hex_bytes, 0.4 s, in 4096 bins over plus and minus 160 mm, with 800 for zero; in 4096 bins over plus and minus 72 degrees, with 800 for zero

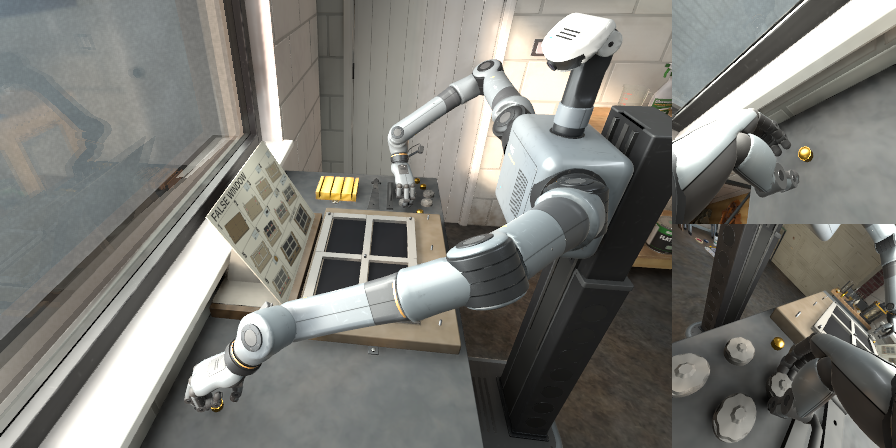R 246 736 1212, 0 100 -1, 11 -1 -99, 35, tips 17 18 124, 26 70 125, 6 70 125, -13 41 62. L -230 692 420, -2 100 0, 99 2 13, 33, tips 17 -22 123, 26 -72 125, 6 -71 125, -13 -40 67. Base. Camera 718, -1 57 82, 100 1 0

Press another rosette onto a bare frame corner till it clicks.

7FF801764800800800CAD8008008008008008008008008007FF8007CF800800800800800800A84800800800800800800800800800800800800800800800
